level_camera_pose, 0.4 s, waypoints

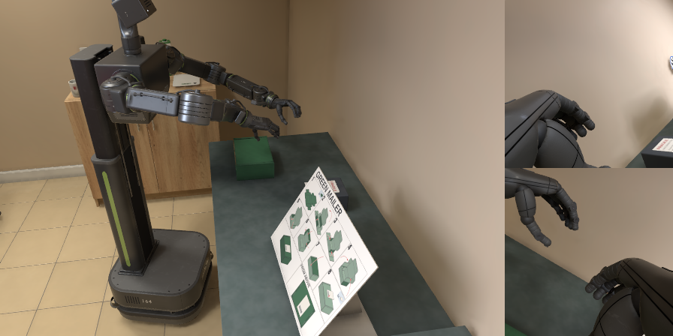R 37 709 1367, 26 94 22, 96 -28 4, 60, tips 12 3 104, 17 75 105, 3 76 105, -10 76 102, -23 77 91. L 137 684 1465, 35 63 -69, -68 68 28, 43, tips 13 -11 104, 17 -67 106, 3 -67 105, -10 -68 102, -23 -70 92. Base. Camera 1662, -2 53 85, 100 3 0
R509677592526594522596472504060t500500500i500500500m500500500r500500500l500500500 L534671616535563431432568528043t500500500i500500500m500500500r500500500l500500500 B500500500

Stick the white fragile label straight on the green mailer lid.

R508677592527594522596472504060 L533670616535563431433568528043t500499500 B500500499
